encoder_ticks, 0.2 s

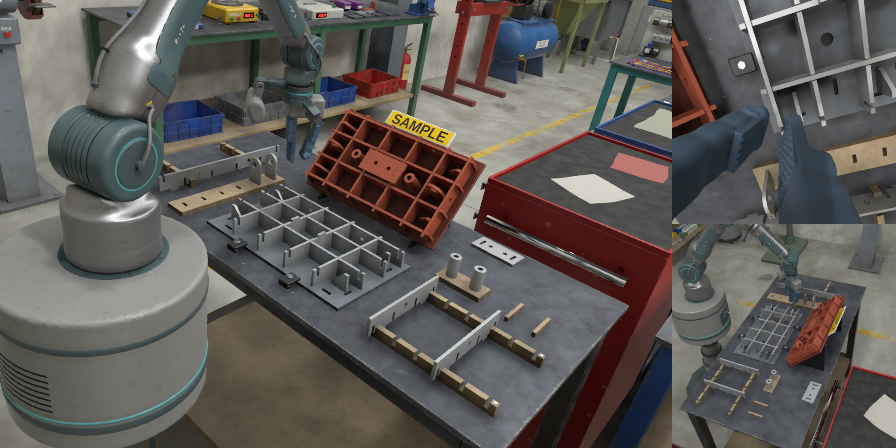R joints 1 33 103 -1 44 -43, 575 -13 146, 0 -1 -100, -68 74 -1, 15. Torso joints 255. Base. Camera -545 -656 692, 80 36 -49, 47 -88 12
2061,2419,3222,2040,2549,1557,15,255,0,0,2048

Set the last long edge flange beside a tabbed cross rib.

2015,2429,3203,2050,2556,1704,15,255,0,0,2048
